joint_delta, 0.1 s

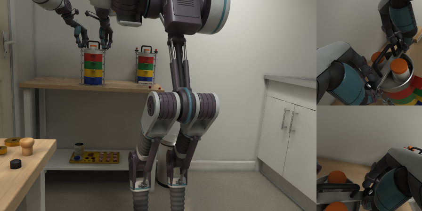R joints 126 -1 -98 93 -115 101 -52, 686 232 1040, 9 6 -99, 82 -57 4, 17, tips 21 39 152, 34 75 154, 9 78 154. L joints -25 109 44 104 115 -41 -18, 701 381 1039, -2 -10 -100, -79 61 -5, 17, tips 23 -40 153, 33 -79 154, 8 -76 154. Torso joints 443. Base. Camera -1094 407 1023, 93 -30 -20, -29 -95 7

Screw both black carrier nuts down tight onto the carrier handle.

R495474502463527552557485t503521493i498491497m499489496 L481504520482550477418485t500479493i499512496m500508497 B500500500
